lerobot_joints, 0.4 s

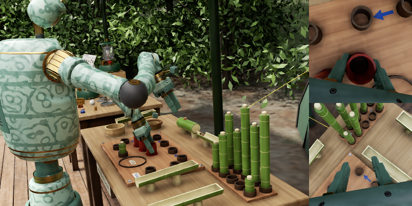R joints 52 66 -45 127 104 -140 -30, 428 -387 289, 30 -37 -88, -78 -62 0, 45. L joints 73 -7 -112 67 70 -55 -116, 457 -134 45, 29 -28 -91, -69 -72 0, 47. Torso joints 374. Base. Camera -401 -1567 660, 51 83 -23, 84 -54 -8
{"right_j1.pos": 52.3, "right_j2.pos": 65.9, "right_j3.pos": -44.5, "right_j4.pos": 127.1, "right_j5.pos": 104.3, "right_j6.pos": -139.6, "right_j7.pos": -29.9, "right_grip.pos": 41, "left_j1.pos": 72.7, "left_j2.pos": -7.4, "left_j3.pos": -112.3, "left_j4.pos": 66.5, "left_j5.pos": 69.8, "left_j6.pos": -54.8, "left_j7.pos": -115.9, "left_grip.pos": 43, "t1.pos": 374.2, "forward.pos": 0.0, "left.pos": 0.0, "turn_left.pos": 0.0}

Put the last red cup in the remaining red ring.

{"right_j1.pos": 52.3, "right_j2.pos": 65.9, "right_j3.pos": -44.5, "right_j4.pos": 127.1, "right_j5.pos": 104.3, "right_j6.pos": -139.6, "right_j7.pos": -29.8, "right_grip.pos": 41, "left_j1.pos": 72.6, "left_j2.pos": -7.4, "left_j3.pos": -112.4, "left_j4.pos": 66.5, "left_j5.pos": 69.7, "left_j6.pos": -54.7, "left_j7.pos": -115.9, "left_grip.pos": 56, "t1.pos": 374.0, "forward.pos": 0.0, "left.pos": 0.0, "turn_left.pos": 0.0}
